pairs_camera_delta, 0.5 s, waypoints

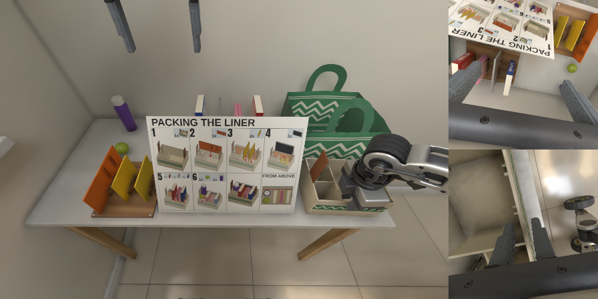R 341 142 507, 17 64 75, -5 76 -64, 24. L -110 -190 335, 0 64 77, -100 0 0, 110. Base. Head 0 50. Camera 577, 0 -64 -77

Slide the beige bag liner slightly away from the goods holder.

R: position x=+0 y=+6 z=+6 rotation rx=+0.1 ry=+0.0 rz=+0.0 grip=-24 | L: position x=+0 y=+0 z=+0 | base forward=+0 left=+0 turn_left=+0.0
